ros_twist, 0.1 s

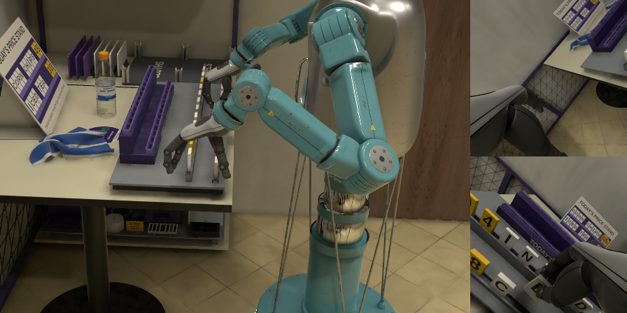R 415 -124 879, 5 1 -100, 98 20 5, 4, tips 15 36 124, 24 56 125, 6 54 126. L 304 464 974, 0 0 -100, -100 0 0, 96, tips 15 12 123, 21 -106 124, 4 -106 125. Base. Camera 1 1589 1599, 18 -87 -45, -97 -22 4

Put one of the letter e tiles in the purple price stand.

right_twist: {linear: {x: 0.133, y: 0.150, z: 0.131}, angular: {x: 0.00, y: 0.00, z: 0.00}}
right_gripper: {position: 0.000}
right_thumb: {thumb_x: 0.000, thumb_y: 0.000, thumb_z: 0.000}
right_index: {index_x: 0.000, index_y: 0.000, index_z: 0.000}
right_middle: {middle_x: 0.000, middle_y: 0.000, middle_z: 0.000}
left_twist: {linear: {x: 0.000, y: 0.000, z: 0.000}, angular: {x: 0.00, y: 0.00, z: 0.00}}
left_gripper: {position: 0.096}
left_thumb: {thumb_x: 0.000, thumb_y: 0.000, thumb_z: 0.000}
left_index: {index_x: 0.000, index_y: 0.000, index_z: 0.000}
left_middle: {middle_x: 0.000, middle_y: 0.000, middle_z: 0.000}
cmd_vel: {linear: {x: 0.000, y: 0.000}, angular: {z: 0.00}}
